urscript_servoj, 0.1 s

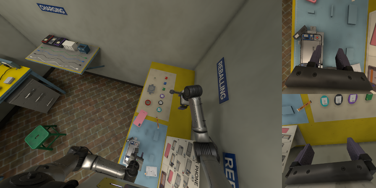R joints 28 16 -20 90 25 -110 109, 537 -224 1140, 1 1 -100, 100 3 1, 94. L joints 3 23 -95 105 -34 -79 -89, 125 10 956, 56 -13 -82, -18 -98 4, 43. Torso joints 671. Base. Camera 220 13 1799, 43 10 -90, 22 -98 0
servoj([0.4915, 0.2722, -0.3503, 1.5702, 0.4330, -1.9268, 1.9062]) # right
rq_move(0) # right
servoj([0.0455, 0.3984, -1.6576, 1.8410, -0.6009, -1.3765, -1.5580]) # left
rq_move(139) # left
set_torso([0.671])
set_base([0.000, 0.000, 0.0000])

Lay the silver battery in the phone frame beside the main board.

servoj([0.1144, 0.4127, -1.7977, 1.8714, -0.5725, -1.2579, -1.7042]) # left
rq_move(70) # left
